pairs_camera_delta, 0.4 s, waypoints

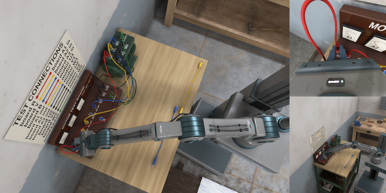R -337 239 1048, -78 27 57, -14 -96 26, 11. Base. Camera 1171, 2 -27 -96

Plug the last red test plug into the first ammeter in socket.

position x=+0 y=+1 z=+3 rotation rx=-0.1 ry=+0.1 rz=+0.1 grip=-5 | base forward=+0 left=+0 turn_left=+0.0
